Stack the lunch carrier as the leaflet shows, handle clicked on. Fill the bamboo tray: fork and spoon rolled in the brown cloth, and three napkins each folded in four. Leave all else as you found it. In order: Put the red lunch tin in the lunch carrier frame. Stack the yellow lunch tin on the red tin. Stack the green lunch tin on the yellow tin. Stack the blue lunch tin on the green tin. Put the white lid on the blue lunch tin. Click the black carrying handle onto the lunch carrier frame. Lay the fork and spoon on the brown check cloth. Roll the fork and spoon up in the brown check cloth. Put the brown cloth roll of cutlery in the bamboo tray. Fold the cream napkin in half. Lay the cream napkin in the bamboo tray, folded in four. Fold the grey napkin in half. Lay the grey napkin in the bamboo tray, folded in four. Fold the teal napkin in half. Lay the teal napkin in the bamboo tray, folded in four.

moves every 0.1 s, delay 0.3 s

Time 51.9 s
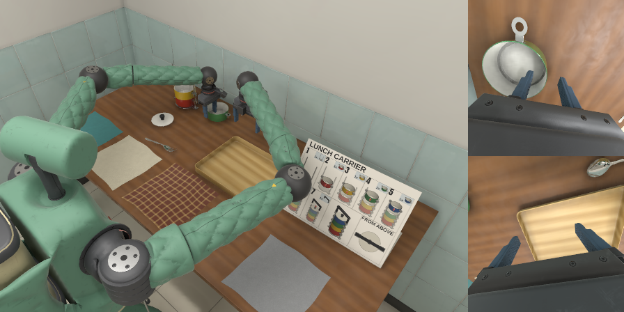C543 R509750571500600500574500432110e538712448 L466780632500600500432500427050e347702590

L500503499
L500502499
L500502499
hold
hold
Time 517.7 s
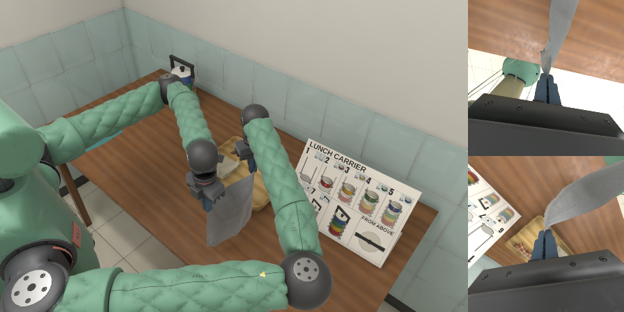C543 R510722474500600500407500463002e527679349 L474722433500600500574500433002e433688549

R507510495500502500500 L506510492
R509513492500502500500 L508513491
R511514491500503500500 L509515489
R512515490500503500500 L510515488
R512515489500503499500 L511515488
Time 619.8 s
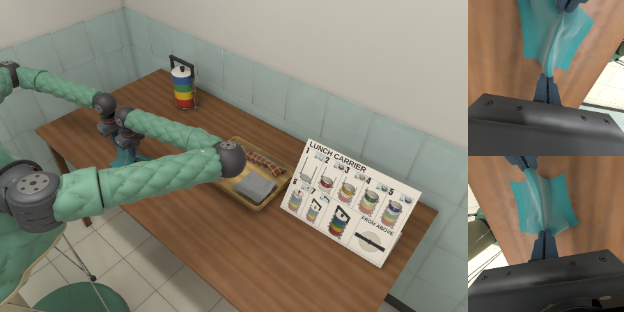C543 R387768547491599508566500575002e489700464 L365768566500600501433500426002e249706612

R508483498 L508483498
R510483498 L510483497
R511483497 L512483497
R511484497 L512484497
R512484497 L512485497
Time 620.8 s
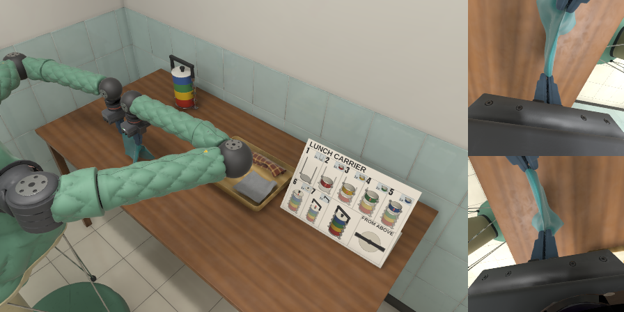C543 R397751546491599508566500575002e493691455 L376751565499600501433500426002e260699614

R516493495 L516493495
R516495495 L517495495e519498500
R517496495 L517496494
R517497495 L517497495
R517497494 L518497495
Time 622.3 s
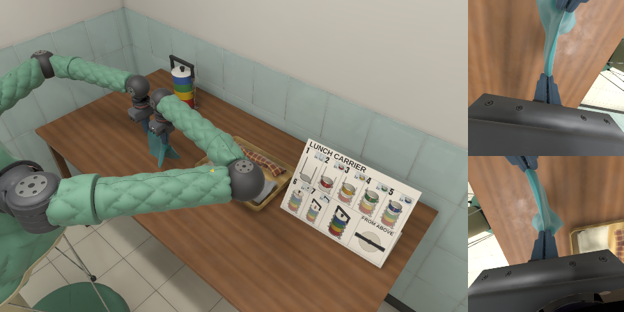C543 R428745538491599508566500575002e499687427 L406745557499600501433500426002e293695611

R515497496 L514498495
R512498496 L511498496e514500496
R509498497 L509498498e511499497
R505498498 L506498498
R502498499 L502499498
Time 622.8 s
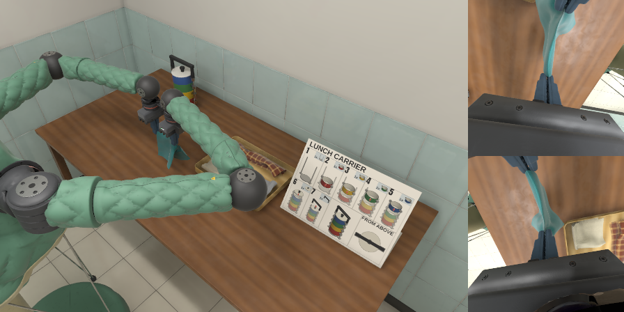C543 R437744536491599508566500575002e500687419 L416745554499600501433500426002e303695609

hold
hold
hold
L499498500
hold
hold
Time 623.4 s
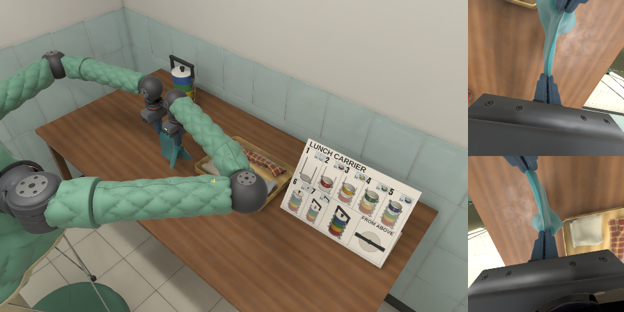C543 R439744535491599508566500575002e500687418 L418744554499600501433500426002e304694608

hold
hold
hold
R497498501 L497499500
hold
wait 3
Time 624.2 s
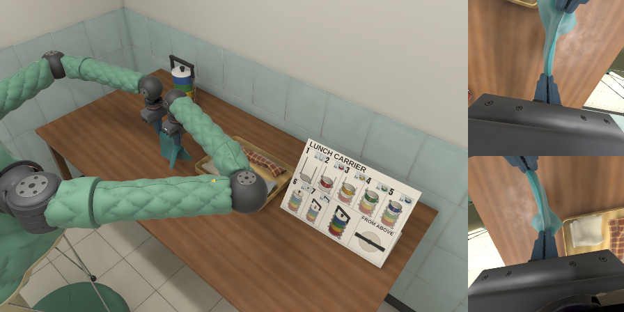C543 R438744535491599508566500575002e500687418 L417744554499600501433500426002e304694608

hold
R502498499 L501498499
R505498498 L505498498
R509499497 L509498497
R512499496501500499500 L513499496
R516498495 L516499495501500499500
R518498494e501500490 L518499494
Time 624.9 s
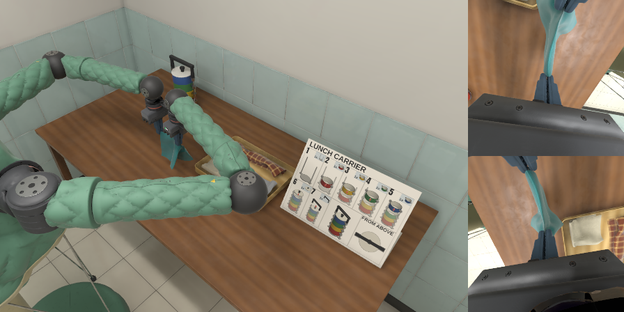C543 R440744535491599508566500575002e500687416 L419744554499600501433500426002e307694608

R519498494e500499490 L519498494
R520498495e501501490 L519498494
R519499495501500499500e500502491 L519498495
R518499494 L519499494501500499500
R519498494 L519499494
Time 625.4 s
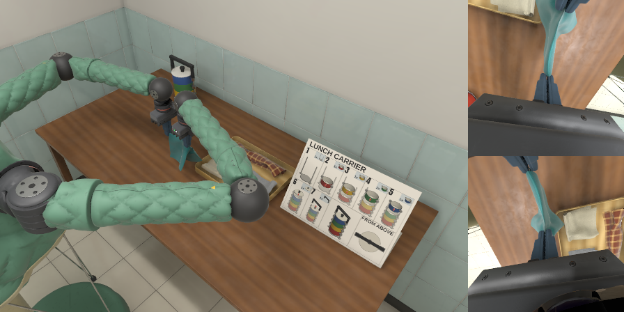C543 R451744532491599509566499575002e500687409 L429744551500600501433501426002e317694604

R519498494 L519499494
R520498494 L519498494500500499500
R519498494500500499500 L519498494
R519498495501500499500 L520498494501500499500
R519498495 L519499495e521500488
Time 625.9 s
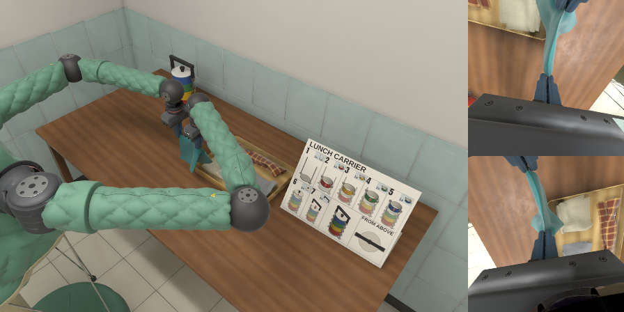C543 R461744529492599510566498575002e500687403 L440745548500600502433502426002e325694600

R520498495 L519499495e520500488
R520498496500500499500 L519498496500500499500e521502487
R520498498501500499500 L520498497501500498500e520503487
R519498499501500498500 L520499500e520500487
R519499501501500498500 L520499500501500498500e519502487
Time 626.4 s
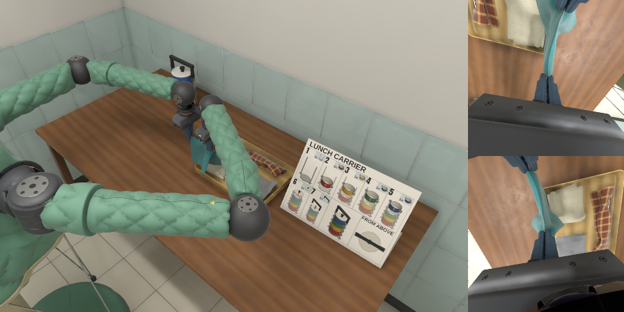C543 R474744526493599511566497575002e499687396 L452745545501600503433503426002e337693594

R520498502502500498500 L520497502502500498500
R520498503 L520498502
R520499503502501499500 L519499503502500498500
R520498503502501498500 L520499503
R520498503 L520498503502500498500
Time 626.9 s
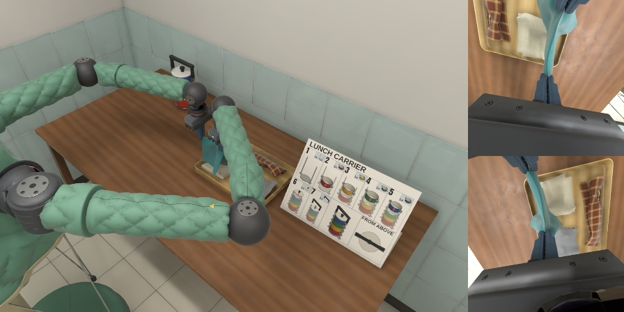C543 R484744527495599513566494575002e499687394 L463745545503600505433506426002e343692589

R520498503501500498500 L520498502
R520499503502500498500 L520498503502500498500
R520499502e501500505 L520499503502500498500
R520499502502500499500 L520499503
R519498504502500498500 L519499503502500498500
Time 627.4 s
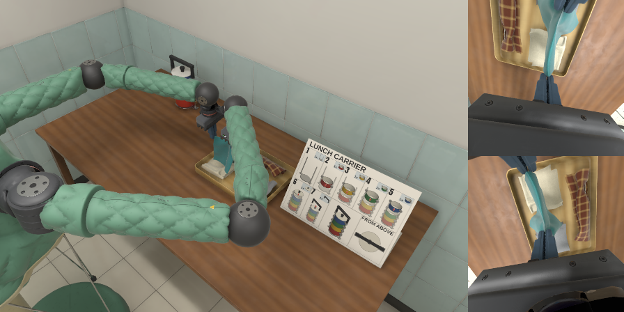C543 R497744529498599516566490574002e499688393 L476745547506600508433509426002e353692582

R519499505 L519499504e520499481
R518499508501500498500e502501513 L518499507502500498500
R515499510502500498500e501500514 L516500510
R514500512502500498500 L514500512501500498500
R513502514 L512502514502500498500
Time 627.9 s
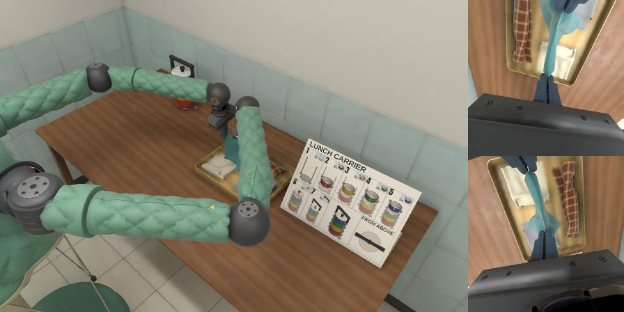C543 R508745530499598518566487574002e499688394 L487746549508599510433513427002e359691576

R513502516502501498500 L512502516502500498500
R512501515 L512502515502500498500
R507500508501500499500 L507500508
hold
hold
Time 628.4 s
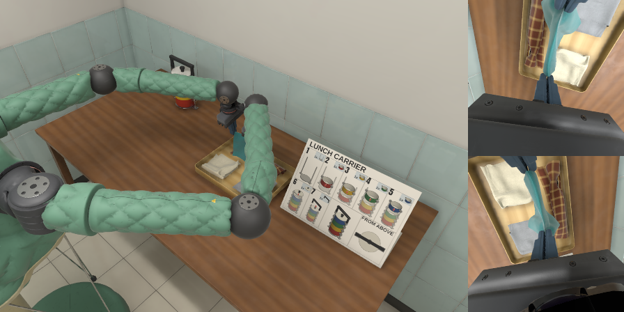C543 R517747538502598521566483573002e500689401 L496747557511599513434517427002e365691570

hold
hold
hold
R499498501 L499499500
R499498501
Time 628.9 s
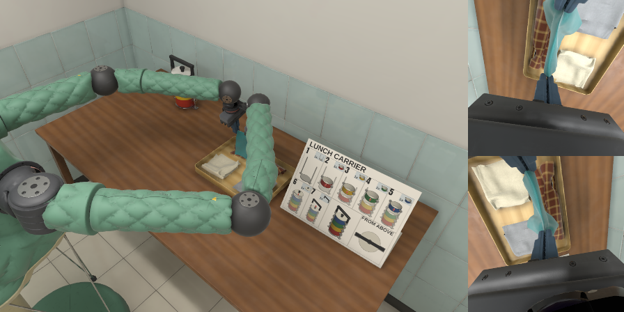C543 R519747540503598522566482573002e500689402 L498747558512598514434518427002e365691570

hold
hold
hold
R505499507501500499500 L505500507
R511501514 L511501514501500499500
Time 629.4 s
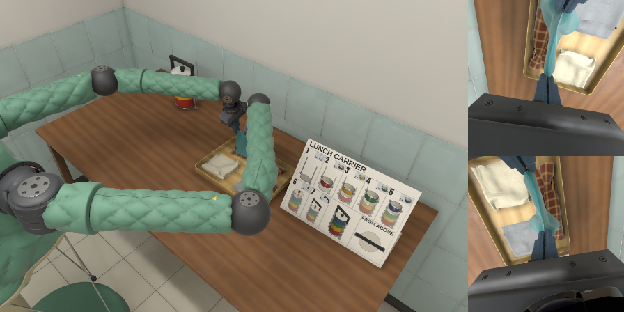C543 R519747540503598522566482573002e500689402 L498748559511598514434518427002e365691570

R513502516501500499500 L513502516502500498500
R513502516502500498500 L513502516
R511502514502500498500e500504520 L511502514502500498500
R509504512502500498500e500503520 L509503512
R506506508 L505507508502500498500
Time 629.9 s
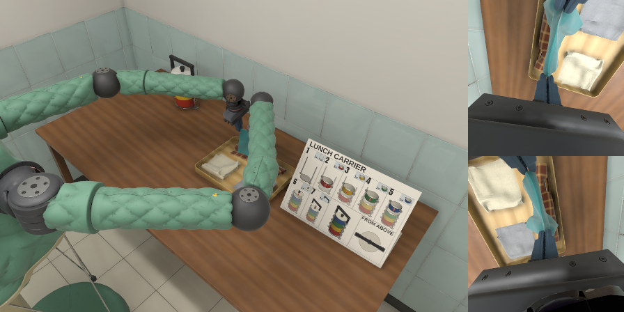C543 R524748546504597523566480573002e500690409 L503749564513598515434520428002e369692565

R502511504501500499500 L502511505
R499515500501501499500 L498514500501500499500
R496516497501501499500 L495516496501500499500
R493514493501500499500 L492515493
R490512491 L490512491e504510495
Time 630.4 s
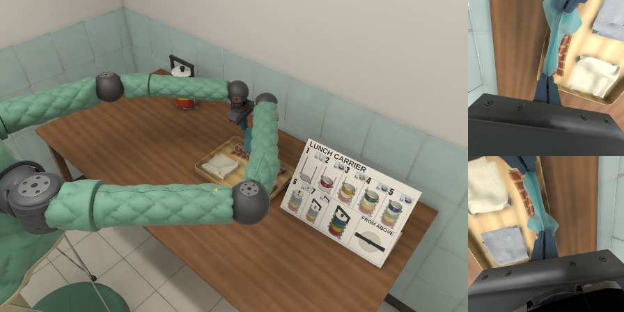C543 R528753551506597525565477572002e500691412 L507754569515597518434523428002e371695563

R488510488501500499500 L488510488500500499500e500508499
R488508486 L487507486501500499500
R486507485 L486508485
R485508485 L486508485
R487507486501500500500 L486507486500500499500
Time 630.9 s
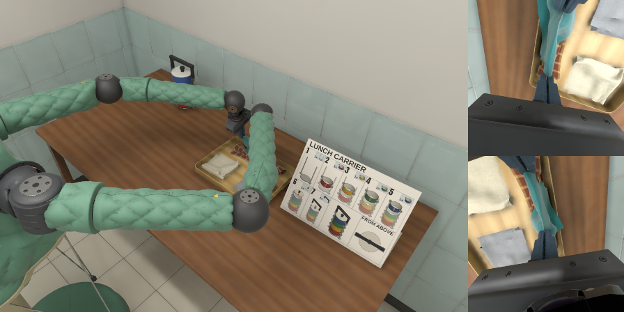C543 R524761546508596527565474571002e500694405 L503762565516597519435525429002e366698568

R487507486501500499500 L486508486
R486507486501500499500e499503491 L486508485501500500500
R486508486e499503492 L486507485501500500500
R486508485e499503492 L486507486501500499500
R486509485501500499500 L486509486
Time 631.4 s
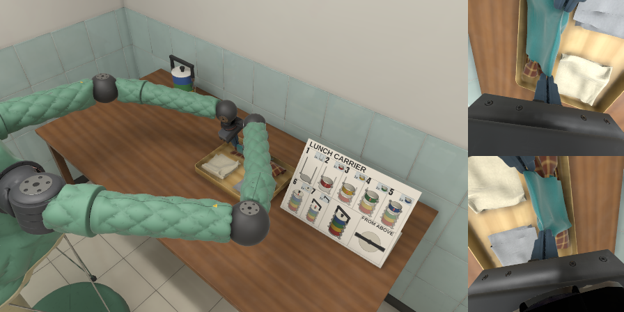C543 R518766539509596528565473571002e499695398 L497767558517596520435527429002e362701572

R486507486 L487508486e501507498
R487507486 L487508486501500499500
R486508486501500499500 L486508485
R486508486 L486508486501500499500
R487508485501500499500 L486507486
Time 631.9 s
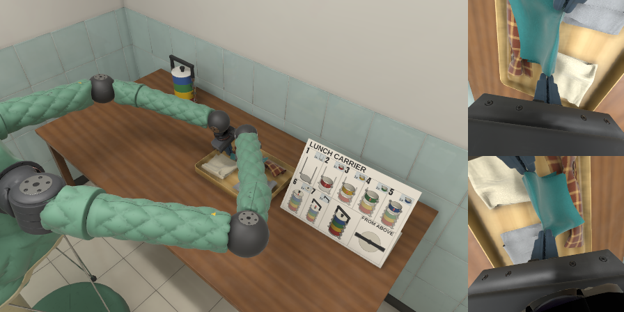C543 R510772530510595530565471571002e498696389 L489773549518596522435529429002e358703576

R487508486501500499500 L486508485501500499500
R486507486502500499500 L486508485501500499500
R487507486502500499500 L486508487501500499500
R488507488501500499500 L488506489501500499500
R489505490501500499500 L490505490501500499500e502505497
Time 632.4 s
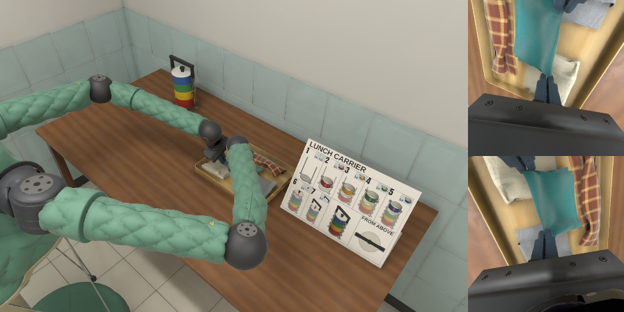C543 R504777523512594532564468570002e496697381 L482778541521595524436532430002e355706578

R492503492 L492503492e504502496
R494502494 L494502494501500500500e503504496
R496501497 Le504506495
hold
hold
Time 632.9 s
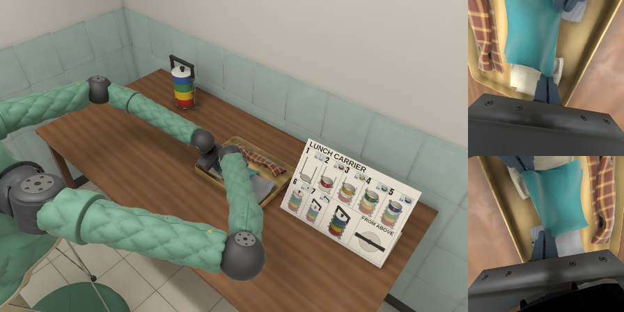C543 R499781517513593534564466569002e495698376 L477782536522594526437534430002e354706579

hold
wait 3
R499497499 L499498499
L499498499500500499500
R499498499
L498498500
